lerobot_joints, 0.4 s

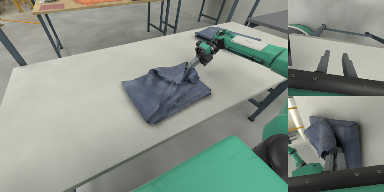R joints 89 78 -94 76 -31 89 -5, 542 -491 858, -1 84 -54, 0 -54 -84, 5. L joints 120 74 -101 122 104 -99 -41, 448 369 935, 5 0 -100, 100 1 5, 30. Torso joints 448. Base. Head -26 46. Camera 126 -36 1240, 63 -30 -72, -43 -90 0
{"right_j1.pos": 89.0, "right_j2.pos": 77.8, "right_j3.pos": -94.3, "right_j4.pos": 76.4, "right_j5.pos": -31.4, "right_j6.pos": 89.2, "right_j7.pos": -5.2, "right_grip.pos": 5, "left_j1.pos": 119.8, "left_j2.pos": 74.3, "left_j3.pos": -100.5, "left_j4.pos": 122.4, "left_j5.pos": 104.2, "left_j6.pos": -99.2, "left_j7.pos": -40.9, "left_grip.pos": 27, "t1.pos": 447.5, "forward.pos": 0.0, "left.pos": 0.0, "turn_left.pos": 0.0, "pan.pos": -25.8, "tilt.pos": 45.8}

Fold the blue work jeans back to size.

{"right_j1.pos": 89.1, "right_j2.pos": 77.7, "right_j3.pos": -94.2, "right_j4.pos": 76.5, "right_j5.pos": -31.4, "right_j6.pos": 89.1, "right_j7.pos": -5.0, "right_grip.pos": 4, "left_j1.pos": 119.8, "left_j2.pos": 74.3, "left_j3.pos": -100.5, "left_j4.pos": 122.4, "left_j5.pos": 104.2, "left_j6.pos": -99.2, "left_j7.pos": -40.9, "left_grip.pos": 27, "t1.pos": 447.5, "forward.pos": 0.1, "left.pos": 0.1, "turn_left.pos": 0.0, "pan.pos": -25.7, "tilt.pos": 45.8}
